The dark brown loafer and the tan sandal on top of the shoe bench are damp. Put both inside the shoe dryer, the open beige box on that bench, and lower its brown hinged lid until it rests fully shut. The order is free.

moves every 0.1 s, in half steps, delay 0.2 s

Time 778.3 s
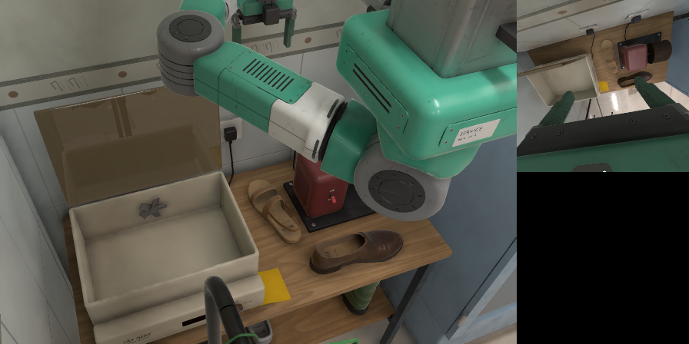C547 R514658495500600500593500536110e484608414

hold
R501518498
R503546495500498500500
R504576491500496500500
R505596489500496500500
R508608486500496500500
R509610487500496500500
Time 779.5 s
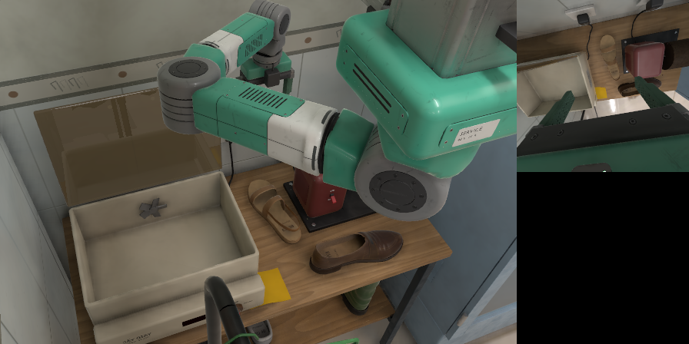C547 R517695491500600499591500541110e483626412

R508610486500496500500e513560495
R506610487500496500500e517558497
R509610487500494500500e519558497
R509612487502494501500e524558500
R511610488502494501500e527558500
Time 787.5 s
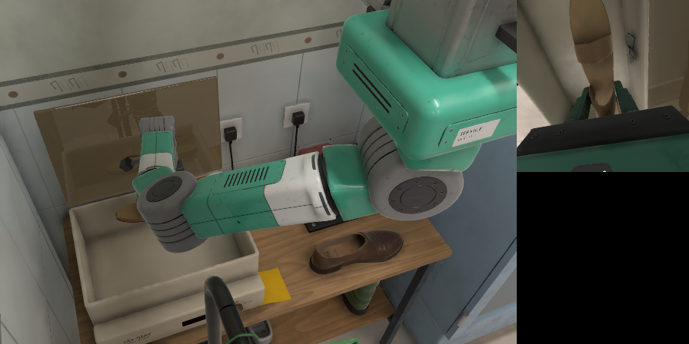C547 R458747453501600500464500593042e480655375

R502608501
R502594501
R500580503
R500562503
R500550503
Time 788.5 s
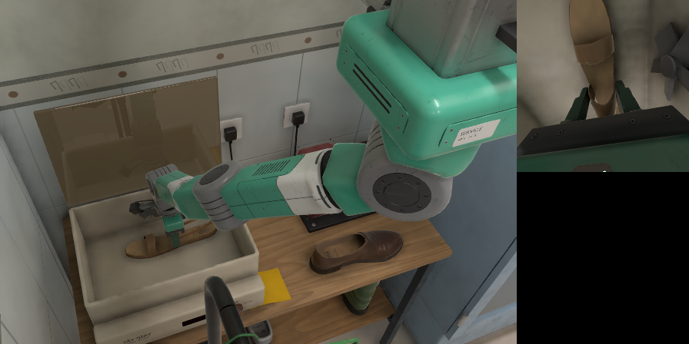C547 R458785453501600501464500593059e498672399

hold
hold
hold
hold
R499470502
R499438502
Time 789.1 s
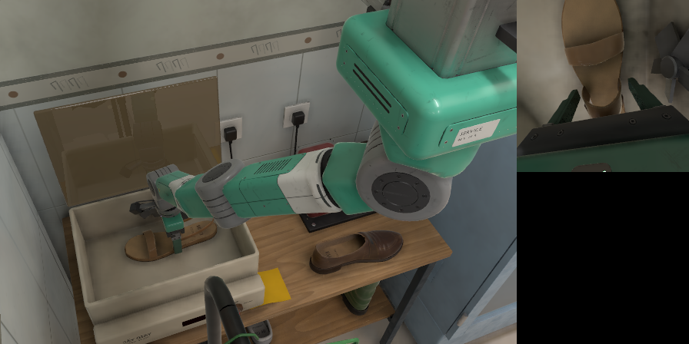C547 R458785453500600500464500593088e499672400

R495408497e440466414
R502396497501500498500e446460421
R504388498e453454431
R511388498
R539402496500500500500
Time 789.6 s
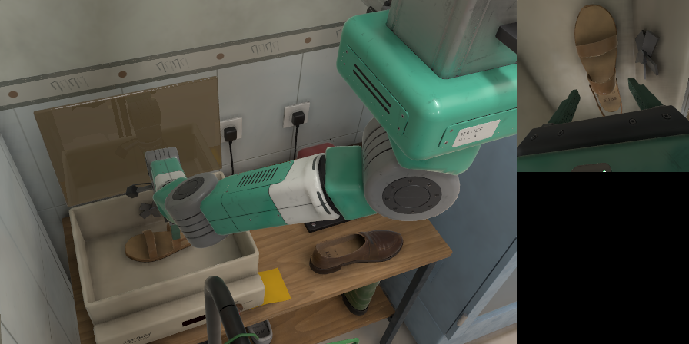C547 R458766453500600501464499593088e488666385

R565418491498500503503
R591452488497500505500
R606480489494502508504
R614502487494500508500e509516491
R616508488496500509500e513524499
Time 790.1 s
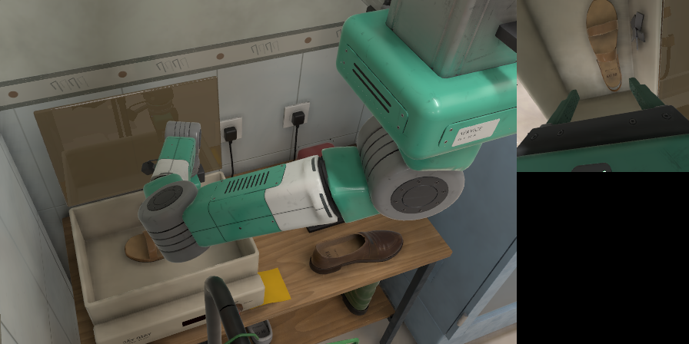C547 R472746451496600500464499593093e480656371

R614512487497500508500e515526506
R613512489495502507504e516526516
R616512488495502507500e520530524
R614510487496500509500e522532528
R611510488496500509500e528534534
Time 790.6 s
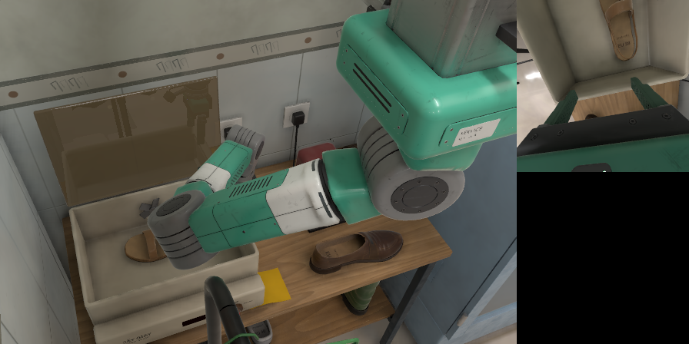C547 R502748448488599496465499594097e483662371

R613510489496500509504e533538540
R611510488496500509500e537540545
R611510488497500508500e543542547
R611512488495502507500e547540552
R612512486494502508504e544520577
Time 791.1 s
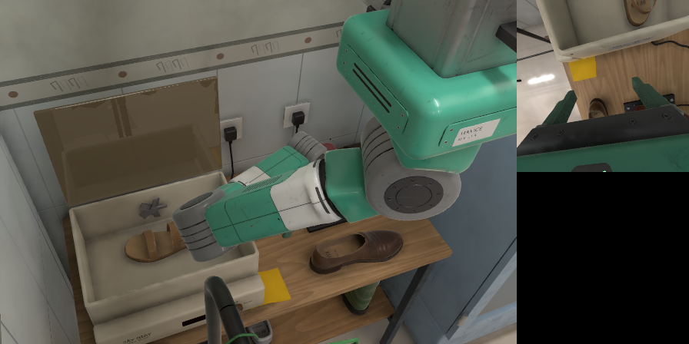C547 R531751445479598493465499594101e491671381

R611510488496500509500e539500601
R613510489498500510504e550494610
R612514490495500511500e568500609
R609518494494500513500e586502604
R605528503495500511500e597512588
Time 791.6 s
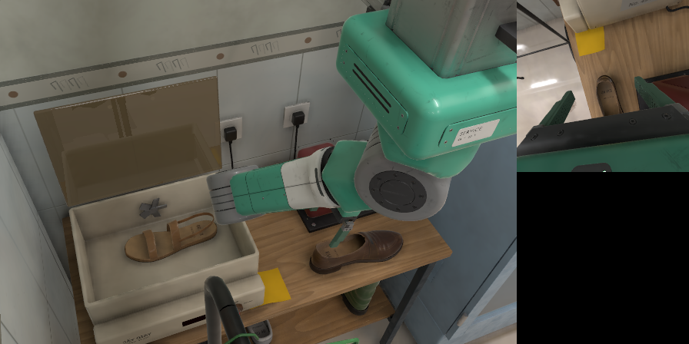C547 R560754441471595491466499594109e503675401

R600538511e599510574
R576550524499502502500e586510551
R550556537
R525554537
R508544535
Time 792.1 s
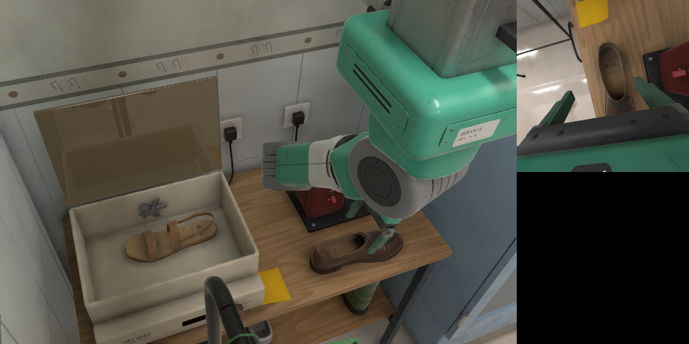C547 R582762443464593488466499594109e527677423

R497524522
R497510508
hold
hold
R498518506
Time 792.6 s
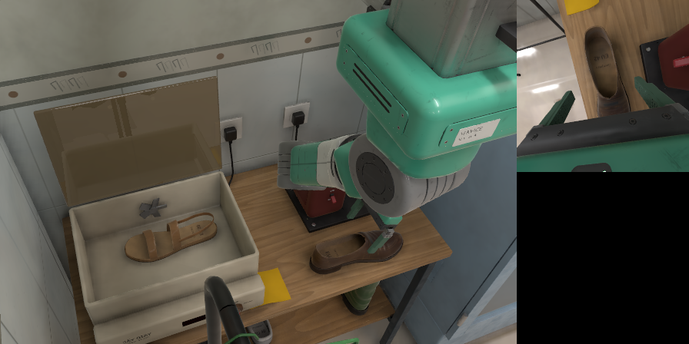C547 R585771449464593488466500594109e535679425

R496538512
R498546510
R498540506
R500538503
R502536501
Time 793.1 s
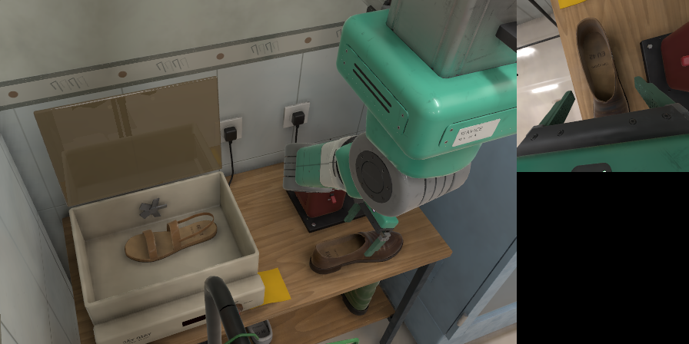C547 R585778451465593488466500594109e538680424

R502538501
R499538502
R500536500
R500532500
R500520500
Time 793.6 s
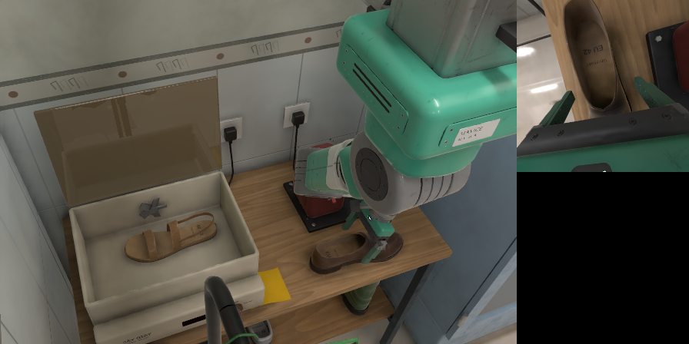C547 R585788452465593488466500594109e544683423

R500508500500500500500
hold
R500500500500500500460
R498500499500500500460
R500500500500500500460
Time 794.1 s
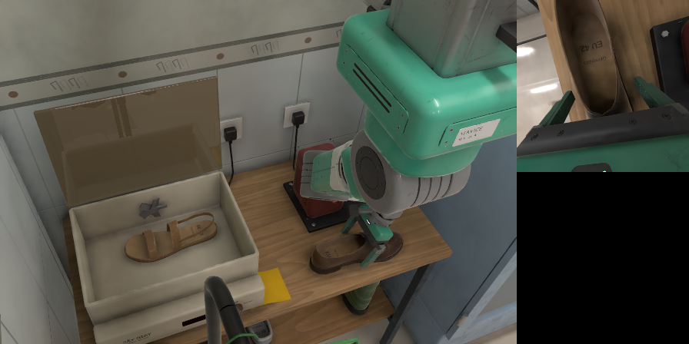C547 R585792452465593488466500594109e548684423

R500500500500500500460
R500500500500500500490
R500500500498500499490
R500498500498500499490
R500486500500500500490
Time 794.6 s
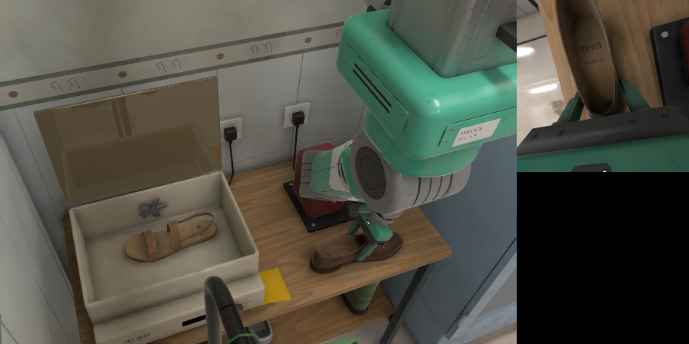C547 R585792451465593488466499594065e547684423

R502468501500500500490e478496500
R502450501500500500490
R500438503500500500490
R499432502500500500490
R500436500500500500490
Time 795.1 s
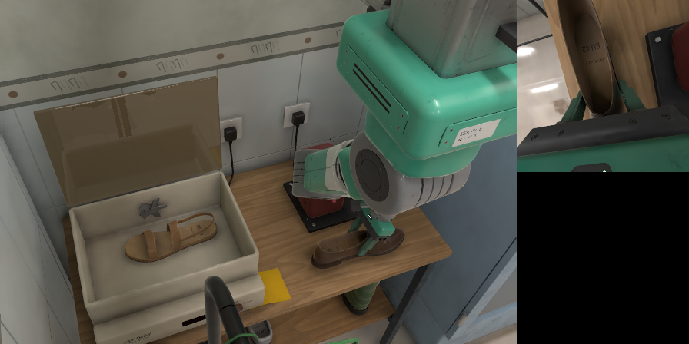C547 R585785451465593488466500594056e543683423

R500460500500500500490
R502484501497500500490
R500498500497498500490
hold
R500492500500500500500
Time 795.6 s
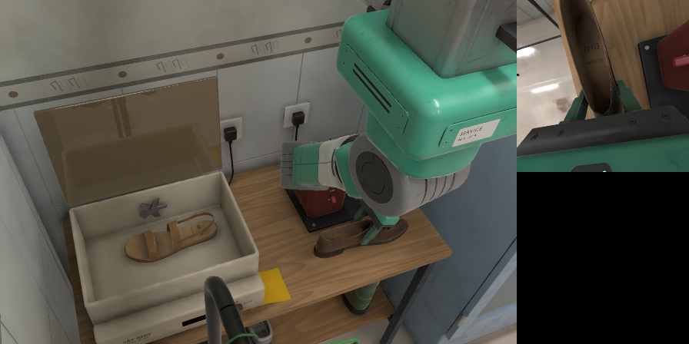C547 R585774452465593487466500594050e537679425

R502458501500500500490
R500420503e465480508
R497394500500500500500e457472509
R490388498e455464512
R470394494e443444521
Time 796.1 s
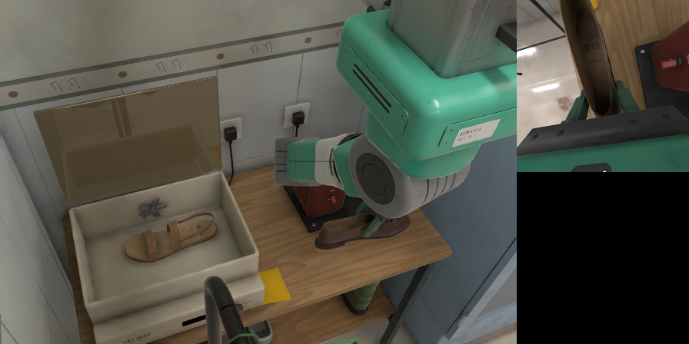C547 R585763452465593487466500594046e533677426

R445410488e430440512
R415434482499500502490e414450486
R400462476499498502500
R389482474
R386492474
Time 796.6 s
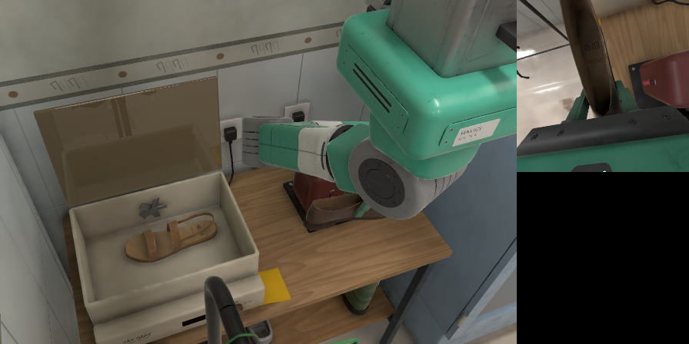C547 R572741449465593488466500594046e517665427

R388496475e419464438
R386496474
R386496474500498500500
R388496475e436466421
R388496475499498502500e444470417
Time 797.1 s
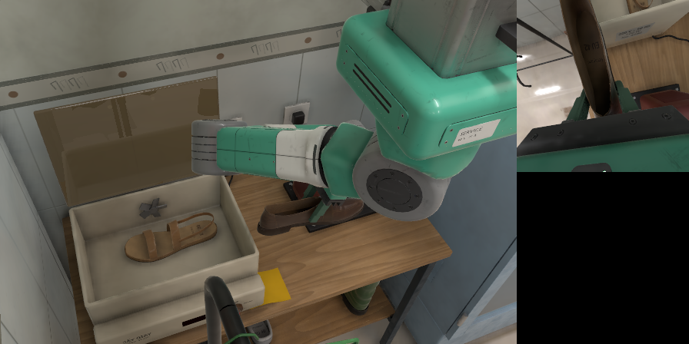C547 R543740442465593487466500594045e494655413

R389496474e451462424
R387494477499498502500e456454430
R388494475
R389496474500498500500
R388496475
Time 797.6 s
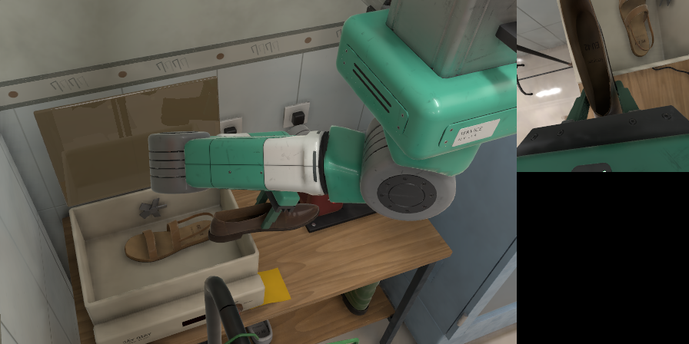C547 R514739436465593487464500593045e480645393

R388494475500498500500e479460439
R390494476
R388496475
R391504475
R403530478
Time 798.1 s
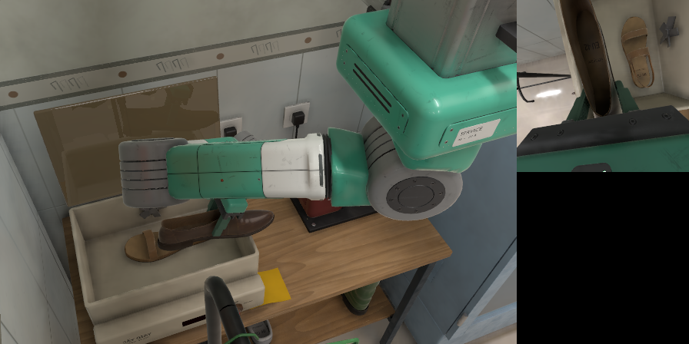C547 R485739429466593486463500593045e473634377

R421558484500498503500
R455586491e515568493
R481602496e523588502
R501608498e529586515
R503600502e529574525
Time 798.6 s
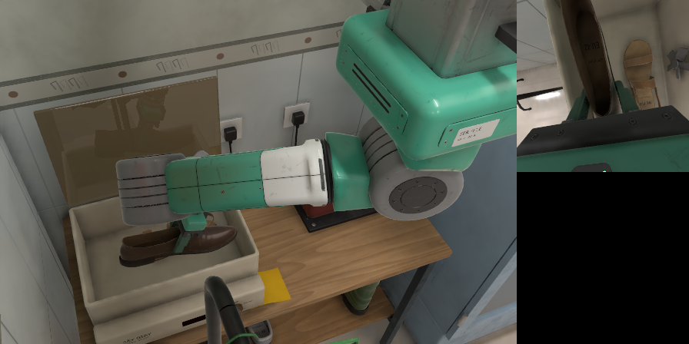C547 R465750425465593486462500593045e473637371

R503588502e528564522
R503574502
R503558502
R505546503e525542506
R506536502e525544493
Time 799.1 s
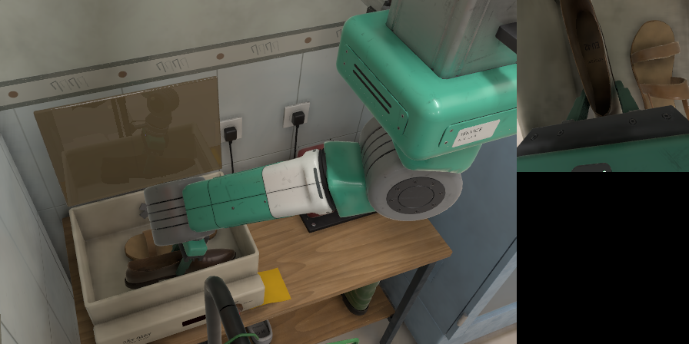C547 R464776425465593486462500593045e480656376

R503532500501500498540e521534495
R503520500500500500540e512518501
R502506501500500500539
hold
hold
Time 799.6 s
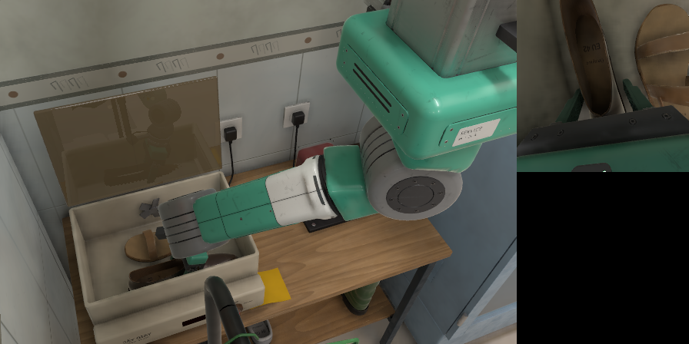C547 R464784425465593486462500593081e486664376

hold
hold
hold
R511472505
R522442510
R530414513
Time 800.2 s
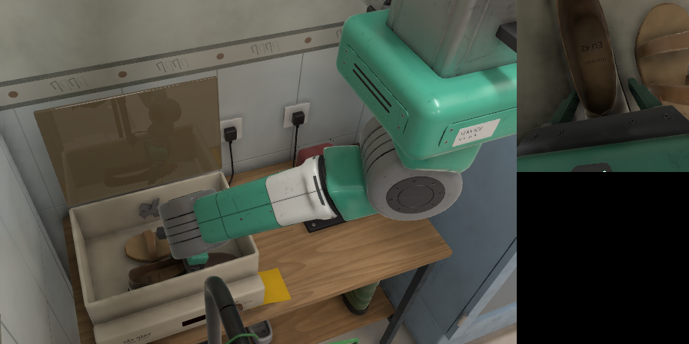C547 R464784425465593486462500593088e486664376

R535402512e469446478
R538394515e471444482
R539392518e474442489
R536392522e478444497
R530394526500500500492e482450505
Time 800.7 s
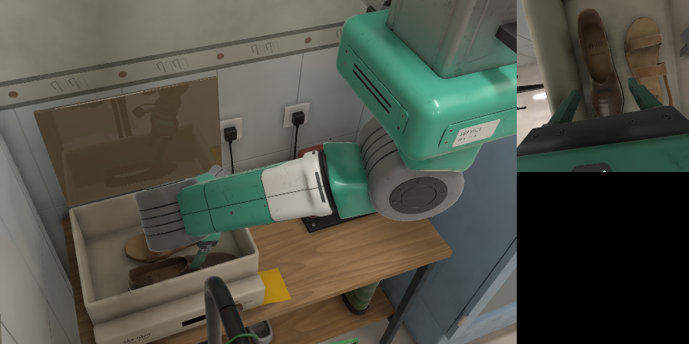C547 R473760429465593487462499593088e478652372

R525394537503500502500e483448507
R518394547508500503486e486450510
R510398558514500505500e489454512
R502402567517500507488e490454515
R501404572518502505500e493462520
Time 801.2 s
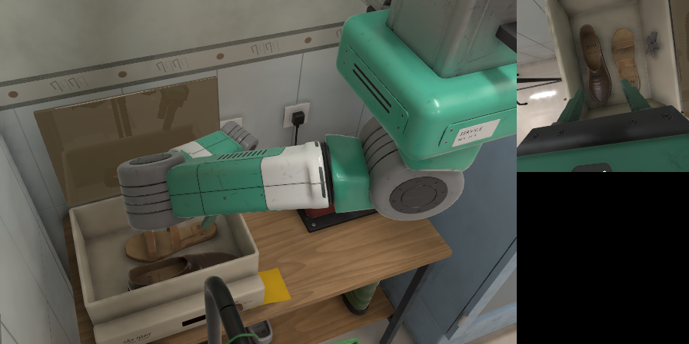C547 R480736436464593490463496593066e474639372

R498404572518502505488
R496406573518502505500
R496404575517500507488
R497404574517500507500
R498404572518502505488
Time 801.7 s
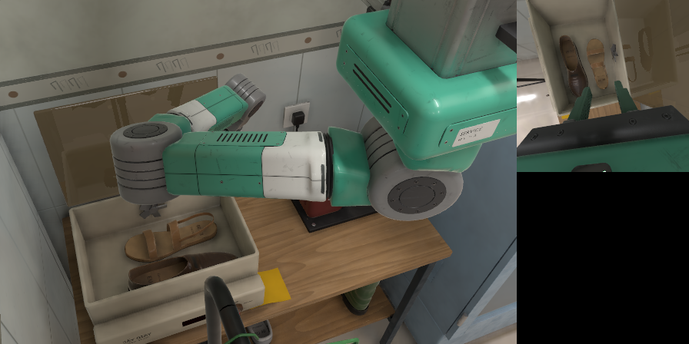C547 R480708456459591506464478591033e472628376

R497406574518502505500e502470526
R497406574518502505482
R497408578520502507500
R490412581521500508500
R486432590515500506500
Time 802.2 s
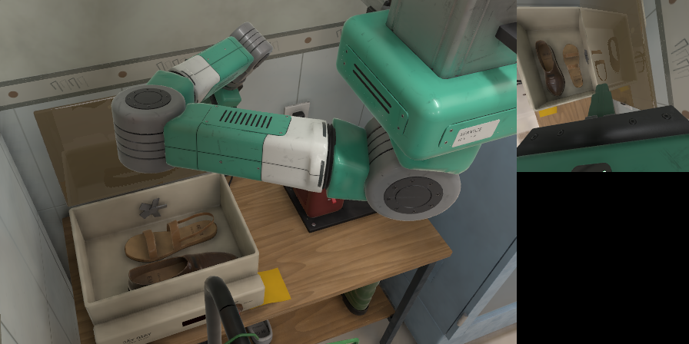C547 R480684475455587521467462586000e472619384

R477454599509500504500
R469488600
R467518592
R474550565
R488568535
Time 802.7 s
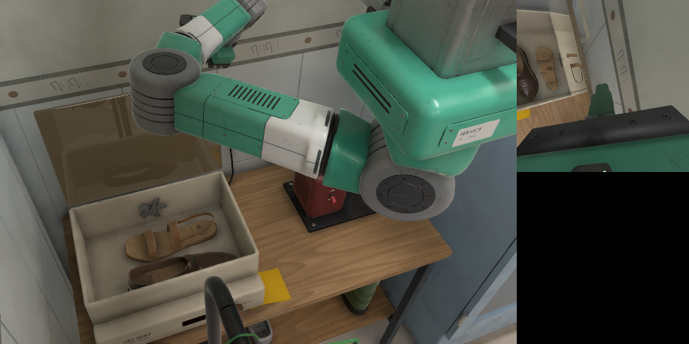C547 R474672499452583528468453582000e476613398

R495568511
R499556502
R500534497
hold
hold
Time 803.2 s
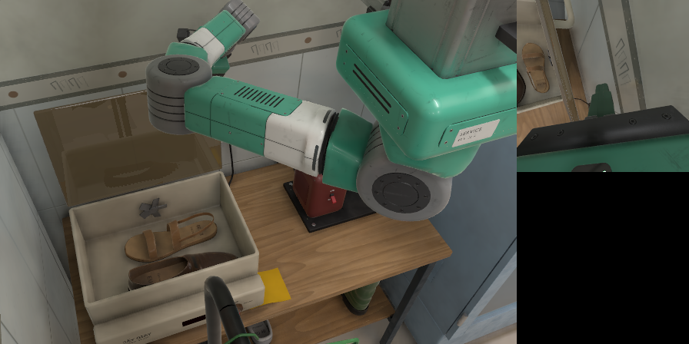C547 R472686506452583529468453582000e480621406

hold
R507498480498502499500
R513494458497502498500e486500471
R519494442494500498500
R523494436494500498500
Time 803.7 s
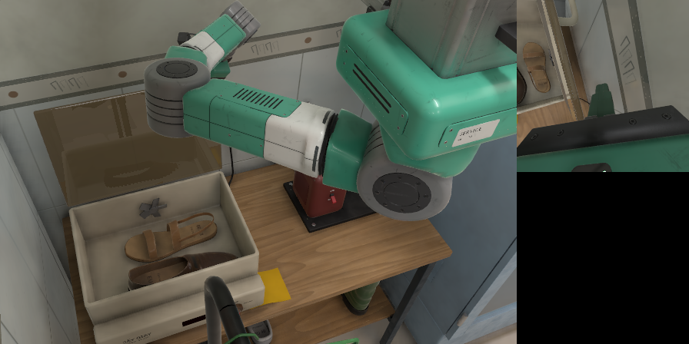C547 R473687503453583529469454583000e479622405

R530498419491500496500
R536502403489500495500
R541510397487500494500
R541518392486500495500
R541528392485498494500e489508443
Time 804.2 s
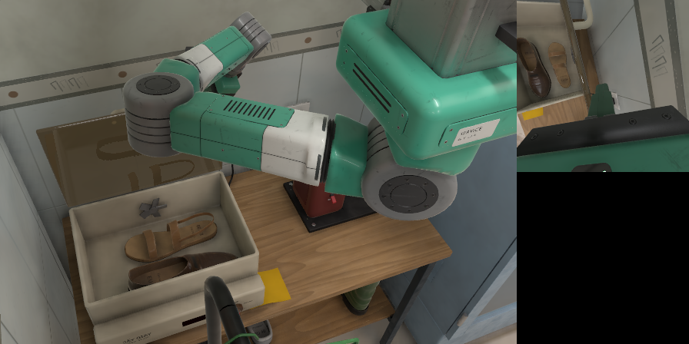C547 R480686483455586523468460586000e474619392

R540538394485498494500e490512444
R540548398483500493500e494518452
R538558400483500493500e497520456
R537566409483500493500e499530463
R534574414485500494500
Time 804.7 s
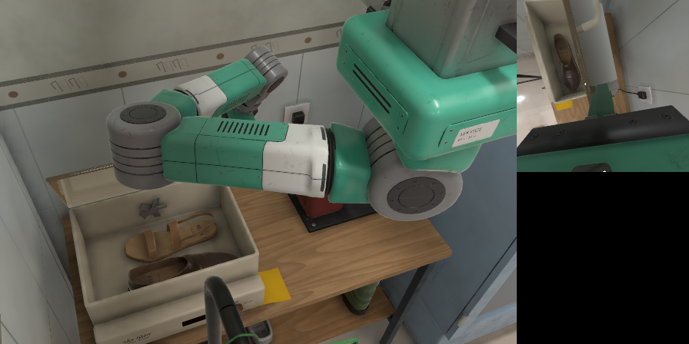C547 R490695456459590512466473590000e471621378

R531580421485500494500
R529586427485500494500
R525592437483498493500
R523598443483498493500e511554495
R519600455486500492500
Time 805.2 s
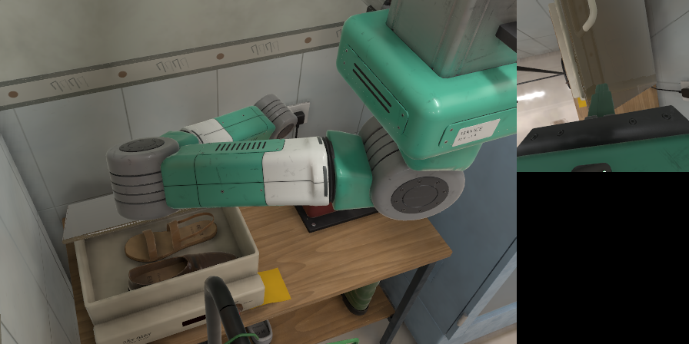C547 R498715435463593500465486593000e471629370

R516596463487500494500
R510586475489500495500
R507574483491500496500
R505560489492500497500e512536511
R505546493494500498500e511530508
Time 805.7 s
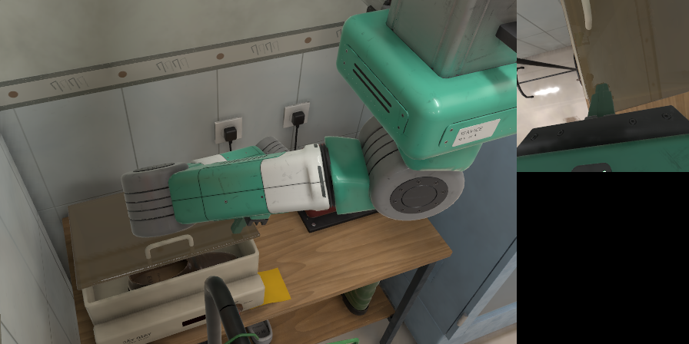C547 R502740425468594488464500593000e475642371

R502534497497500498500e508520506
R501528498497500498500e507516507
R501526498
R501522498498500499500
hold
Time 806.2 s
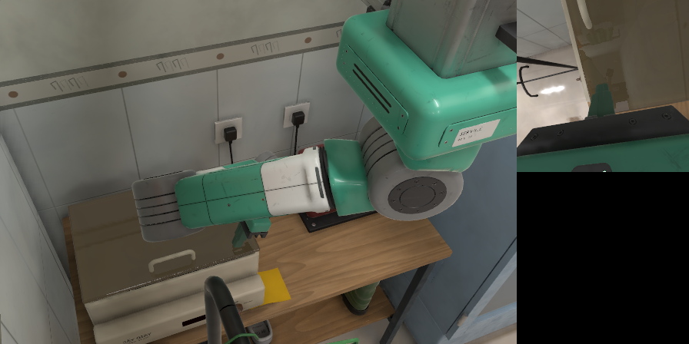C547 R502750424470594484464505593000e477649374

R500504500
hold
hold
R502470501500500500510
R508438503500500500540
R520416509500500500540e486462502
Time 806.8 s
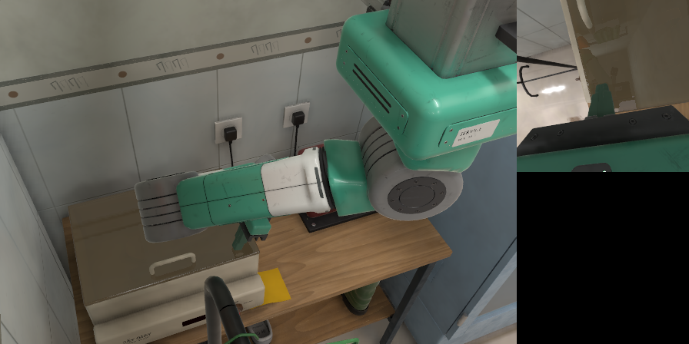C547 R502752424470594483464505593000e478651374

R536412515500500500540e492472511
R539414518497500500540e493476520
R534424514497500500540e495480521
R529438511500500500524
R523452509
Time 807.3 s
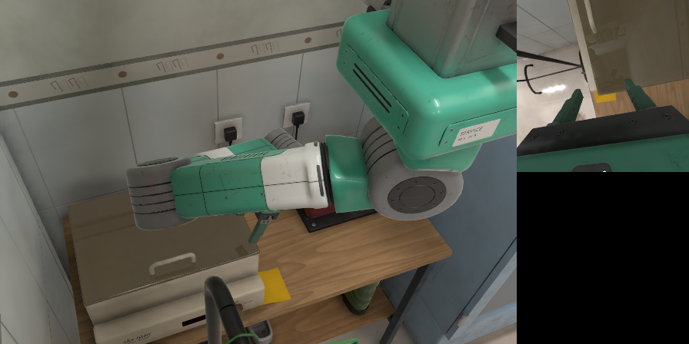C547 R508733426470594483465505593086e475643376

R513472506
hold
hold
hold
hold
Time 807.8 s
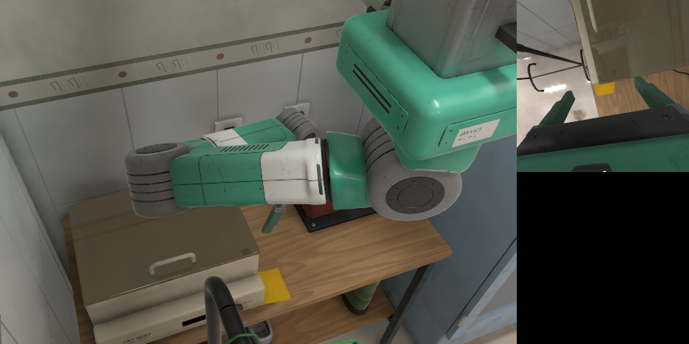C547 R513723428470594484465505593110e474639379

hold
hold
hold
hold
hold
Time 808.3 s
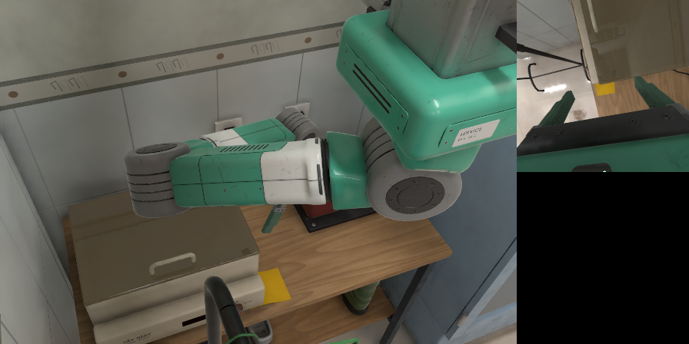C547 R513723428470594483465505593110e474640379

hold
hold
hold
hold
hold
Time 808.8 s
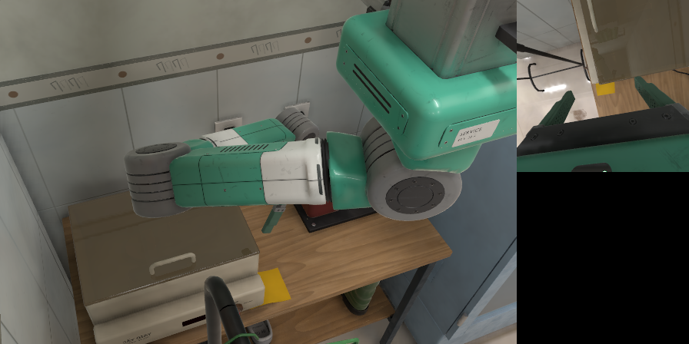C547 R513723428470594483465505593110e474640379

done
